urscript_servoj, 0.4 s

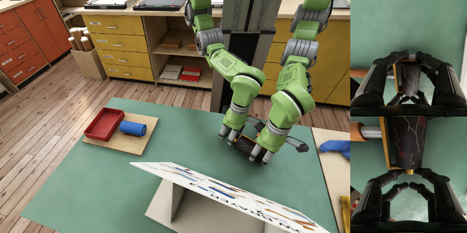R joints -25 -26 80 45 36 -119 93, 453 -44 28, 7 -5 -100, 88 -47 9, 21, tips 19 -18 146, 18 19 147, -18 8 143, -18 -8 143. L joints -17 -5 62 45 135 126 -60, 514 69 32, 0 0 -100, 85 -53 0, 16, tips 18 22 146, 18 -10 147, -18 -40 146, -18 36 146. Torso joints 681. Base. Camera 884 -123 603, -65 -20 -73, -21 97 -8
servoj([-0.4431, -0.4476, 1.3893, 0.7892, 0.6245, -2.0805, 1.6316]) # right
rq_move(212) # right
set_thumb([0.019, -0.018, 0.146]) # right
set_index([0.018, 0.019, 0.147]) # right
set_middle([-0.018, 0.008, 0.143]) # right
set_ring([-0.018, -0.008, 0.143]) # right
servoj([-0.2901, -0.0937, 1.0860, 0.7790, 2.3596, 2.2058, -1.0463]) # left
rq_move(222) # left
set_thumb([0.018, 0.022, 0.146]) # left
set_index([0.018, -0.010, 0.147]) # left
set_middle([-0.018, -0.040, 0.146]) # left
set_ring([-0.018, 0.036, 0.146]) # left
set_torso([0.681])
set_base([0.000, 0.000, 0.0000])

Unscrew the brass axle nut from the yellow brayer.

servoj([-0.1734, 0.1391, 1.1571, 0.1895, 1.3140, -2.4444, 1.6521]) # right
rq_move(204) # right
set_thumb([0.018, -0.021, 0.146]) # right
set_index([0.018, 0.022, 0.147]) # right
set_middle([-0.018, 0.019, 0.146]) # right
set_ring([-0.018, -0.019, 0.146]) # right
servoj([-0.2901, -0.1008, 1.1160, 0.7576, 2.3553, 2.2136, -1.0515]) # left
rq_move(253) # left
set_thumb([0.018, 0.010, 0.142]) # left
set_index([0.019, 0.006, 0.140]) # left
set_middle([-0.017, -0.020, 0.142]) # left
set_ring([-0.017, 0.018, 0.143]) # left
set_torso([0.678])
